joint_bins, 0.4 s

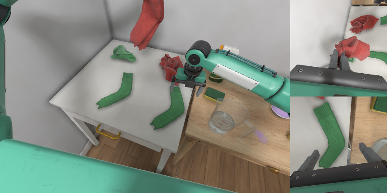R joints 73 27 -77 99 76 -97 69, 572 -80 875, 0 0 -100, 0 -100 0, 110. L joints 110 34 -73 105 71 -89 -30, 637 102 1267, 73 -13 -67, -66 12 -74, 6. Torso joints 586. Base. Head 12 52. Camera 129 16 1370, 60 13 -79, 21 -98 0

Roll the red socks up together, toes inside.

128 128 128 128 128 128 128 255 143 127 137 116 129 139 107 12 127 128 128 128 128 128
